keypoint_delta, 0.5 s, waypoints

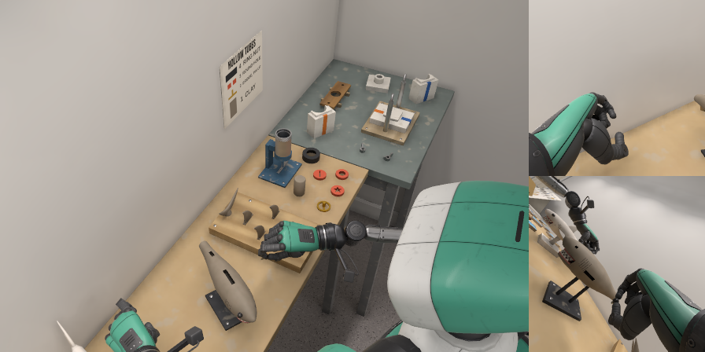R -8 946 707, -79 62 6, -61 -75 -28, 1, tips 17 35 106, 19 57 108, 6 44 67, -10 42 60, -22 40 54. L -265 927 533, -9 75 66, 71 51 -49, 16, tips 17 -25 107, 18 -69 107, 6 -44 74, -10 -40 66, -21 -39 59. Base. Camera 1056, 0 69 72, 100 1 0

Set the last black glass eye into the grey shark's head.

R519512393457436490471437494t500503499i501498499m500500500r500500500l500501500 L500500500503502497497498502t500500500i500500500m500500500r500500500l501500499 B500500500
